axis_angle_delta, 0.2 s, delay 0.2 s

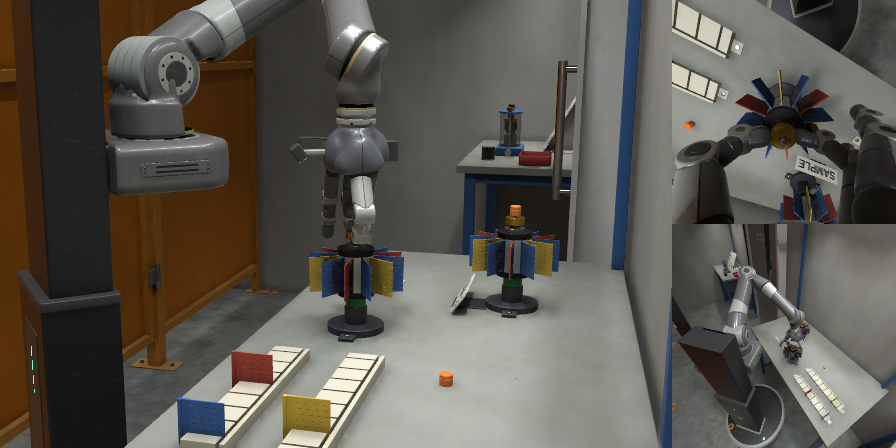R 290 -277 1007, 0 0 -100, 33 94 0, 26, tips 0 -26 157, 30 95 176, 0 22 160, -30 95 176. Base. Camera -358 -1433 1296, 46 87 -20, 88 -47 0

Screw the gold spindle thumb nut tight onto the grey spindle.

position: 0.0 0.0 0.0; rotation: 0.01 0.03 -1.00 11.9; gripper: 3.2; thumb: 0.0 -0.4 -0.1; index: 0.0 0.0 0.0; middle: 0.0 0.2 0.0; ring: 0.0 0.0 0.0
base: 0.0 0.0 0.0
